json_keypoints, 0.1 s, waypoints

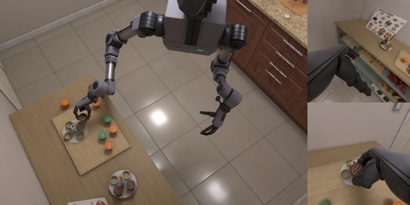R 406 -548 121, 55 7 -83, 13 -99 0, 36, tips 15 21 124, 23 73 125, 5 73 125, -12 42 56, -28 40 51. L 354 141 207, -2 -72 -69, -95 -20 24, 96, tips 15 12 123, 26 -105 124, 5 -106 125, -16 -106 122, -40 -102 103. Base. Camera 1076 -37 1614, -49 -7 -87, -17 98 2
{"right": {"points": [340.3, -556.8, 221.3, 402.4, -520.5, 121.2, 409.8, -576.4, 121.4], "thumb": [14.7, 21.4, 123.9], "index": [22.8, 72.9, 125.4], "middle": [5.0, 72.6, 124.8], "ring": [-11.7, 42.2, 55.6], "little": [-27.6, 39.6, 51.3]}, "left": {"points": [357.2, 227.5, 290.2, 299.3, 129.6, 220.8, 409.7, 152.4, 193.4], "thumb": [15.0, 12.0, 123.1], "index": [25.9, -105.4, 124.4], "middle": [5.0, -106.2, 125.3], "ring": [-16.1, -106.3, 121.7], "little": [-39.7, -102.0, 103.2]}, "base": [0.0, 0.0, 0.000]}

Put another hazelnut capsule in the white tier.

{"right": {"points": [343.0, -555.2, 221.7, 406.2, -526.0, 121.8, 411.7, -567.6, 121.9], "thumb": [16.0, 34.7, 121.2], "index": [21.9, 64.7, 124.1], "middle": [5.0, 66.2, 123.0], "ring": [-11.6, 42.2, 55.5], "little": [-27.4, 39.6, 51.3]}, "left": {"points": [359.3, 229.9, 290.6, 301.6, 132.0, 221.0, 412.1, 154.9, 194.0]}, "base": [23.1, 17.3, 0.066]}
